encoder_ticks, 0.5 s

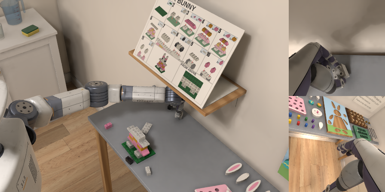R joints 68 62 -42 135 -112 102 -120, 445 -238 1026, 0 0 -100, 100 0 0, 96, tips 15 -12 123, 21 106 124, 4 106 125, -13 107 122, -28 104 102. L joints 66 43 -59 57 32 -84 79, 682 508 832, 0 0 -100, -36 -93 0, 16, tips 15 -23 124, 15 -64 125, 7 -44 70, -10 -40 62, -21 -39 56. Torso joints 622. Base. Camera 449 -612 1944, 4 75 -66, 100 -6 0
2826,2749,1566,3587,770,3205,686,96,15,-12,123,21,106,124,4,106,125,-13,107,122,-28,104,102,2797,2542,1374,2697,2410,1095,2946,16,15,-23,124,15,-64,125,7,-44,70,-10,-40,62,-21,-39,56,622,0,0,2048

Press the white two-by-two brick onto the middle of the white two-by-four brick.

2824,2750,1565,3587,768,3203,686,96,15,-12,123,21,106,124,4,106,125,-13,107,122,-28,104,102,2691,2773,1396,3141,2502,1052,2967,1,17,-48,117,19,-42,117,7,-44,65,-10,-41,57,-21,-41,53,623,0,0,2048
